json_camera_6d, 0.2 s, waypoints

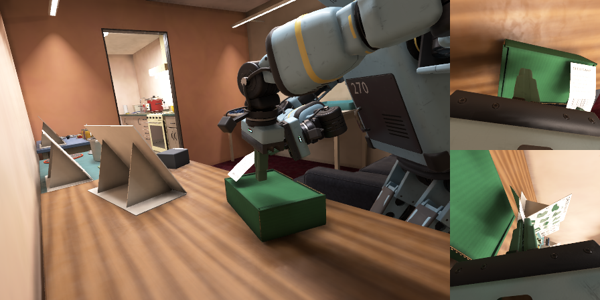R 106 7 732, -91 41 6, -41 -87 -28, 0. L 81 55 578, 5 93 36, -31 -33 89, 0. Base. Camera 321, -11 -97 -21
{"right": {"position": [0.106, 0.007, 0.732], "rotation": [0.061, 0.279, -0.958, -0.409, -0.869, -0.279], "gripper": 0.000}, "left": {"position": [0.081, 0.055, 0.578], "rotation": [-0.948, 0.161, -0.274, -0.313, -0.329, 0.891], "gripper": 0.000}, "base": [0.000, 0.000, 0.000]}

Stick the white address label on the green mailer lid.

{"right": {"position": [0.106, 0.007, 0.733], "rotation": [0.061, 0.278, -0.959, -0.409, -0.869, -0.278], "gripper": 0.000}, "left": {"position": [0.081, 0.055, 0.579], "rotation": [-0.948, 0.161, -0.274, -0.313, -0.328, 0.891], "gripper": 0.000}, "base": [-0.014, 0.019, -0.001]}
